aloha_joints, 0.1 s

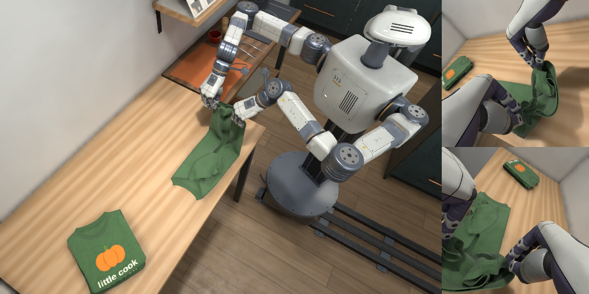R joints 87 77 -79 118 -100 64 -147, 507 -301 982, -6 10 -99, 97 22 -4, 0, tips 14 41 124, 22 49 125, 4 50 125, -12 47 122, -28 49 110. L joints 93 1 -85 99 61 -77 79, 458 -190 989, -8 -14 -99, -91 41 2, 0, tips 14 -37 126, 20 -51 126, 3 -52 125, -13 -47 122, -28 -49 109. Torso joints 637. Base. Camera 1024 351 1917, -37 -42 -83, -81 59 7
[1.620, 0.022, -1.489, 1.727, 1.061, -1.336, 1.387, 0.00, 0.014, -0.037, 0.126, 0.020, -0.051, 0.126, 0.003, -0.052, 0.125, -0.013, -0.047, 0.122, -0.028, -0.049, 0.109, 1.519, 1.337, -1.383, 2.054, -1.738, 1.120, -2.573, 0.00, 0.014, 0.041, 0.124, 0.022, 0.049, 0.125, 0.004, 0.050, 0.125, -0.012, 0.047, 0.122, -0.028, 0.049, 0.110, 0.637, 0.000, 0.000, 0.000]

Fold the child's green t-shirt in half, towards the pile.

[1.607, 0.079, -1.462, 1.650, 1.099, -1.288, 1.264, 0.00, 0.019, -0.072, 0.110, 0.019, -0.033, 0.118, 0.005, -0.043, 0.121, -0.013, -0.048, 0.122, -0.028, -0.049, 0.109, 1.529, 1.196, -1.373, 1.920, -1.742, 1.165, -2.575, 0.00, 0.019, 0.068, 0.110, 0.018, 0.032, 0.117, 0.005, 0.043, 0.121, -0.012, 0.048, 0.122, -0.028, 0.049, 0.110, 0.637, 0.000, 0.000, 0.000]
